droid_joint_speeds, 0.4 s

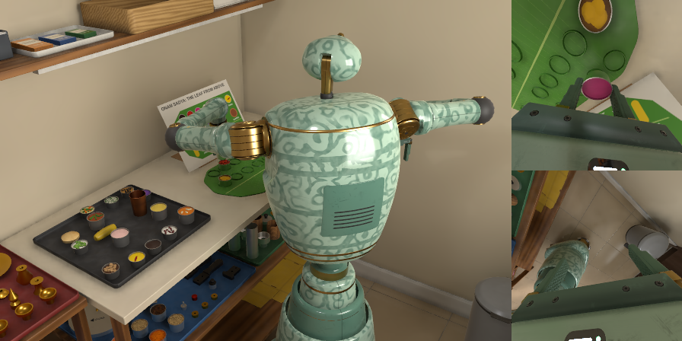R joints 36 87 -44 128 107 -95 70, 339 -389 92, 0 0 -100, 0 -100 0, 110. L joints 80 39 -76 82 101 -95 48, 594 230 98, 17 -8 -98, 39 92 -1, 49. Torso joints 304. Base. Camera -1212 535 994, 85 -21 -47, -25 -97 -3

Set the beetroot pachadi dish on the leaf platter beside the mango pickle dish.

[0.00, 0.00, 0.00, 0.00, 0.00, 0.00, 0.00, 0.00, 0.10, -0.71, 0.04, -1.03, -0.08, 0.06, -0.35, 0.64, 0.000, 0.000, 0.000, 0.000]
